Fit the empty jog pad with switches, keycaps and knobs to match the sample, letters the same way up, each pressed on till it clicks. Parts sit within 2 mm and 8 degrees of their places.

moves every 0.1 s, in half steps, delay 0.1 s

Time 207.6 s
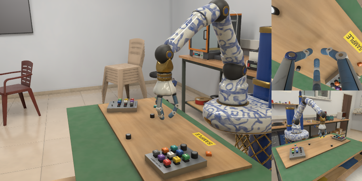C514 R529593501501600500552499414028t500478647i519511646m481511647e588490540

R551500413500418500500e509510473
R549500411500418502500
R551500411500418502500
R551500413500418500500
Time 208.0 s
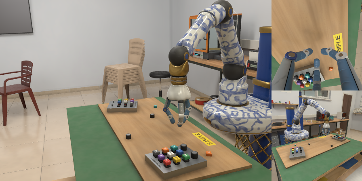C514 R540593482501600500592499460028t500478647i519511646m481511647e589492534

R551504411500418500500
R551508411498418500500
R546516418498422502500
R540528432500434502500
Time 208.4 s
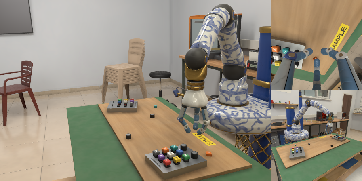C514 R551594464501600501598499521028t500478647i519511646m481511647e588496527

R531532446500450500500
R522528463498466500500e500522474
R512518478498480500500
hold
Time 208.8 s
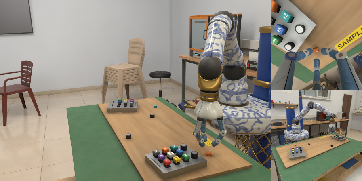C514 R558600452500600501582499557028t500478647i519511646m481511647e587503520

hold
R500500502
hold
hold
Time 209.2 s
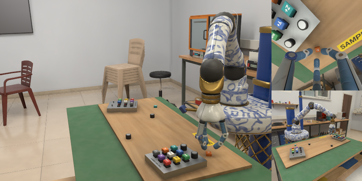C514 R559601451500600500580500560028t500478647i519511646m481511647e587504519

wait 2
R500510502
R501522504500498500500
R500530502
R500530500
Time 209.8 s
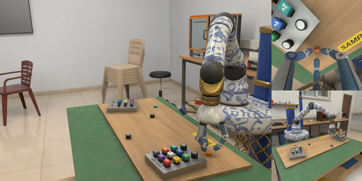C514 R559603451500600500580500560028t500478647i519511646m481511647e587504518

R500522500
R500512500
R500506502
hold
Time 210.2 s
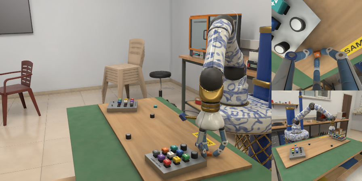C514 R559608451500600500580500560028t500478647i519511646m481511647e586506517

hold
Rt500503500i498499500m502499500
Rt500505500i496498500m504498500
Rt500505500
Rt500505500i496498500m504498500
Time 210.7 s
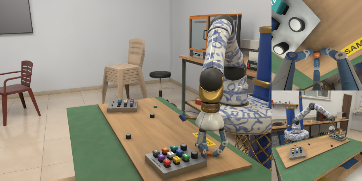C514 R559608451500600500580500560025t500480647i518510646m482511647e586506517

Rt500505500i496498500m504497500
Rt500502499i498499499m502499499
Rt500505497i494496496m506496496
Rt500506497i493496496m507496496
hold
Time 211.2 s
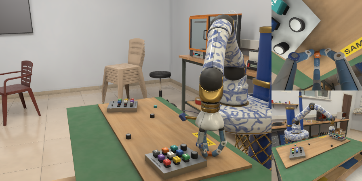C514 R559608451500600500580500560019t500483647i515509647m484509647e586506517

hold
R502480500
R500460502500502500500
R491448517500512500500
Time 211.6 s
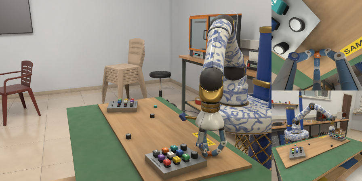C514 R559607451500600500580500560018t500484647i515509646m485509646e586506518

R480448533500524500500
R467450553500538500500
R458458572500550500500
R446476590500560500500
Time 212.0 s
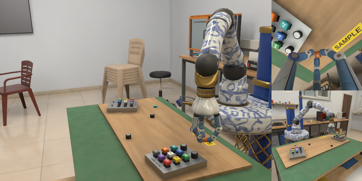C514 R555596458500600500589500546018t500484647i515509646m485509646e588499524

R439492601500570498500
R438498605500574498500e502478537
R438500605500574500500
R438500607502574500500
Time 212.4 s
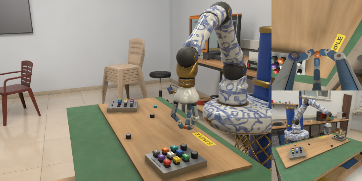C514 R542593478500600499600500498018t500484647i515509646m485509646e588492534

R436500607502574498500
R438500607502574498500
R438498605502572500500
R438498607500572500500
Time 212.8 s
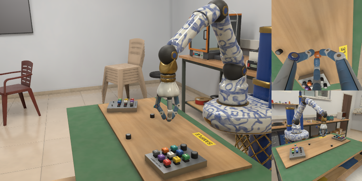C514 R529593500501600500584499446018t500484647i515509646m485509646e586490541

R438500607500574500500
R438500607502574500500
R438500605502572500500t500505497i495496497m505495497e474510510
R438500605500572500500e470514509
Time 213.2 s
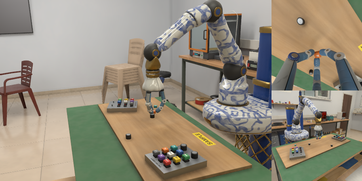C514 R515593523501600500543499410018t500484647i515509646m485509646e581490547

R436500605500574502500
R436498607502574502500
R438498607502572500500
R440500606500572500500
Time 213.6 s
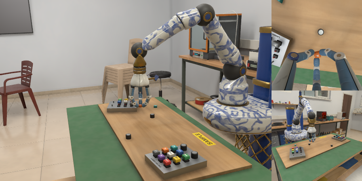C514 R501593545500600500489500401018t500484646i515508646m484509646e574494549

R440500602500572502500
R446500590500564502500
R457504576502552502500
R469510554502536502500
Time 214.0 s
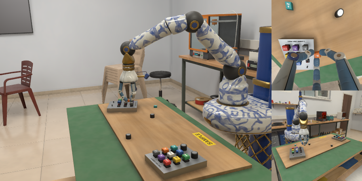C514 R488593567501600499441500419018t500484646i515508646m484509646e563502555

R480514535500524502500
R489512518500512500500
hold
R500502498
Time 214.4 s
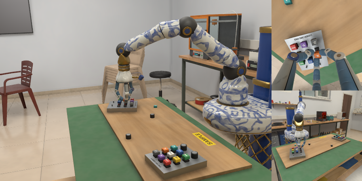C514 R483595575501600500426500433018t500484646i515508646m484509646e558507558

R500500498500500502500
Ri495497498e499502492
R500500500
hold
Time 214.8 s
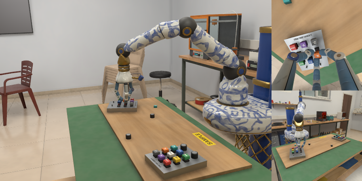C514 R483596575500600500426500433018t500484646i515508646m484509646e558507557

hold
hold
hold
R502506500502502498500
R502514500503502496500
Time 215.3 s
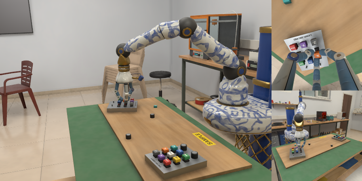C514 R483596575500600500426500433018t500484646i515508646m484509646e557507556

R500516500
R500514502
R500510500502500498500
R500510500503500496500
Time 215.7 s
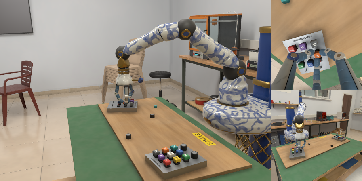C514 R483599575502600501425502433018t500484646i515508646m484509646e556509556

R500506500
hold
hold
R500506498507500493500t500507497i493496497m507496497
R498512498512500486500t500509496i491494496m510494496
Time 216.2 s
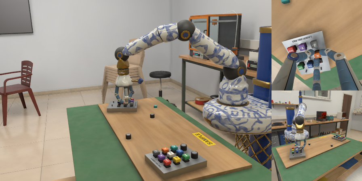C514 R483600575503600502426504433018t500484646i515508646m484509646e555510556

R498514498510500488500t500509496i491493495m510493495
R498516500505500495500
R500516500502500498500i491494496
R502512500t500510496m509494496
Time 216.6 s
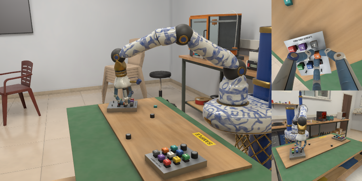C514 R483601575510599509426513434017t500484646i514508645m485508645e552515554

R502504502495500505500
R504496503490500511500
R504494503490500509500
R502494502493500505500
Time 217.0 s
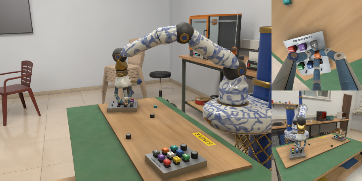C514 R483600575506600506426508434017t500484646i514508646m485509646e554512554

Ri491492495m510492495
hold
hold
hold
hold
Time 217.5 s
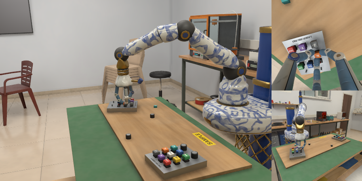C514 R483600575504600503426505433019t500484646i515509647m484510647e555510556

Rt500504498i495496498m505496498
Rt500499500i499500500m501500500
Ri501500500m499500500
Rt500498500i501501500m499501500
R500498500i502501499m498501499
hold
Rt500499500
Rt500498500i501500500m500499500
Rt500498500
Rt500498500
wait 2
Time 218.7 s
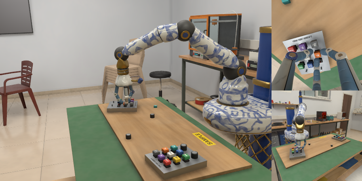C514 R483600575504600503426505433024t500480646i517510646m483510646e555510556

R500488500m499500500
R502476500500498502500t500498500i502501500m498501500
R512472502500488502500
R523476506500476500500t500499500
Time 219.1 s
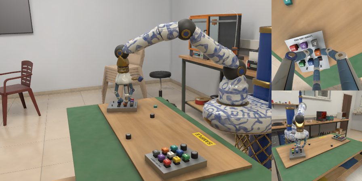C514 R483597575503600503427504432026t500479646i518510646m482510646e556509556

R537486508498460498500
R551494511498446498500
R562498514498432500500
R570500516498424500500
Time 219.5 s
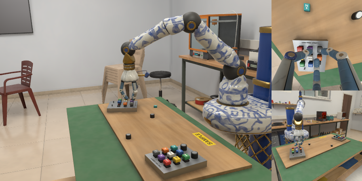C514 R492594577502600502453503412028t500478646i519511646m481511646e563501558

R574500516498420500500
R572498516498420498500e553458523
R573500514498420498500e551464521
R573504514498422500500
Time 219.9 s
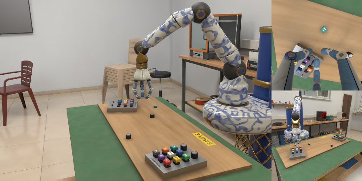C514 R508594581501600501510501401028t500478646i519511646m481511646e574491564

R565516513498432500500
R553528511500444498500
R535530508500458498500
R523522506500472500500
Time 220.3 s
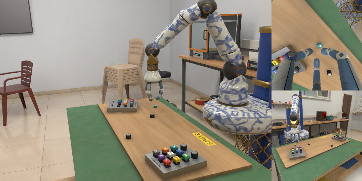C514 R520598583500600500555500416028t500478646i519511646m481511646e583486568

R512512504500486500500
R504504501
hold
R500500500
hold
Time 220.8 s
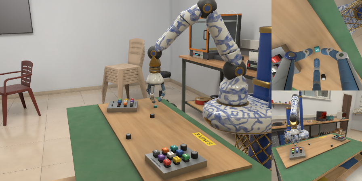C514 R523601584500600500562500422028t500478646i519511646m481511646e583485570

hold
hold
R500512500
R500524500
R500530500
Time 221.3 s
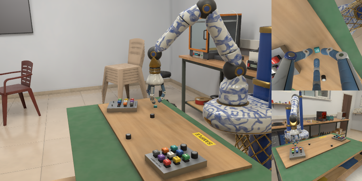C514 R523602584500600500562500422028t500478646i519511646m481511646e582486570

R500528500
R500522500
R500514500
R502508500
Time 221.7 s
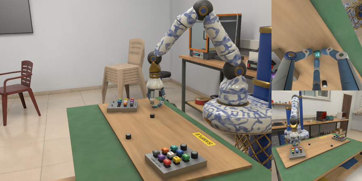C514 R522608584500600500562500422028t500478646i519511646m481511646e579488570

hold
Ri500500501
Rt500502501i499499501m502499501
Rt500505500i497498500m503498500
Ri496498500m504498500
Rt500506500i496498500m505498500
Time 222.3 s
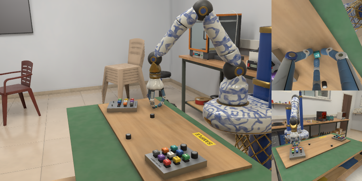C514 R523608584500600500562500422026t500479647i518511647m482510647e578488570

Rt500505500i496498500m504498500
R500502500t500501500i499500500m501500500
Rt500504497i495497497m505497497
Rt500505497i493496496m507496496
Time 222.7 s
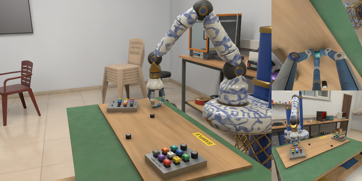C514 R523608584500600500562500422020t500483647i516509647m484509647e579488570

Rt500506497i492495496m508495496
Ri493496497m507496497
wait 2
R500482500
R498462500
R486448498500512500500
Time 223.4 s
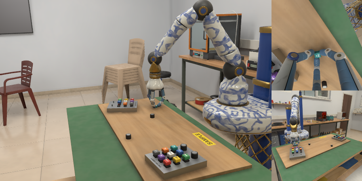C514 R523607584500600500562500422018t500484646i515509646m485509646e579487570

R472446495500524500500
R453454492500540500500
R439466490498554500500
R425482488498566500500e452530474
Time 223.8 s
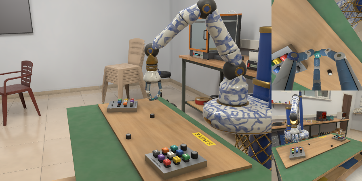C514 R517596583500600500548500412018t500484646i515509646m485509646e582486568

R415494486500576500500
R409500485500580500500
R409500485500580502500
R411500485500580502500
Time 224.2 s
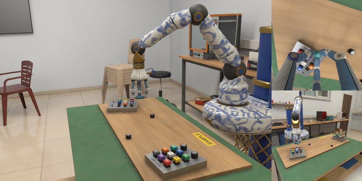C514 R499594580501600500496500400018t500484646i515509646m485509646e569494563

R413500486500578502500
R423502487499568504500
R437502489499556504500
R455504492500540502500t500506498i494495497m506495497
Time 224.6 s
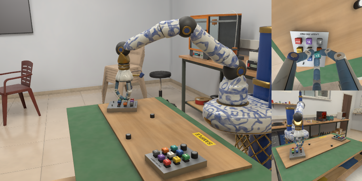C514 R481594577501600500443501418018t500484646i515509646m485509646e557507559

R470508497500526502500
R484508499500514502500
hold
R500502500
